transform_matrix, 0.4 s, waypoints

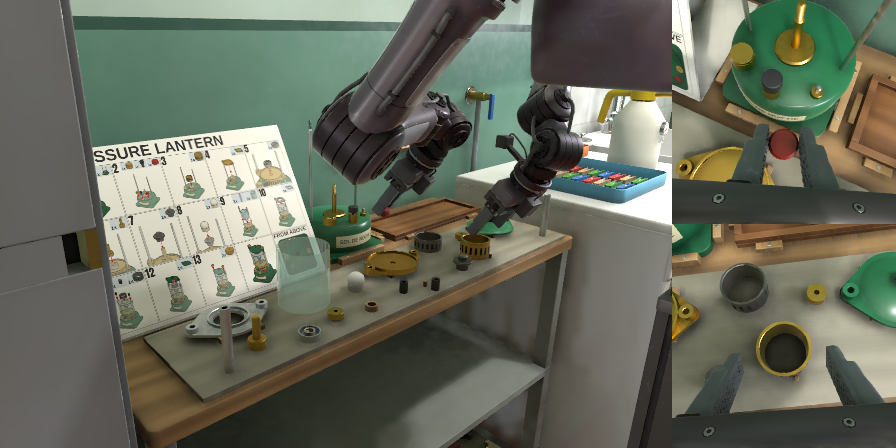R 323 -137 79, 58 -1 -81, -3 -100 -1, 72. L 476 0 110, 55 20 -81, 33 -94 -1, 26. Base. Camera -243 740 433, 72 -61 -33, -65 -76 0
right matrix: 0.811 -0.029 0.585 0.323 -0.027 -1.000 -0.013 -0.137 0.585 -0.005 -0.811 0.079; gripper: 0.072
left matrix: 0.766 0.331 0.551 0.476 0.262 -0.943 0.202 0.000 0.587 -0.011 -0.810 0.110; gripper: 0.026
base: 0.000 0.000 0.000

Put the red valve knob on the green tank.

right matrix: 0.812 -0.030 0.583 0.324 -0.026 -1.000 -0.016 -0.137 0.583 -0.002 -0.812 0.079
left matrix: 0.767 0.318 0.557 0.519 0.253 -0.948 0.192 -0.025 0.589 -0.007 -0.808 0.118; gripper: 0.022
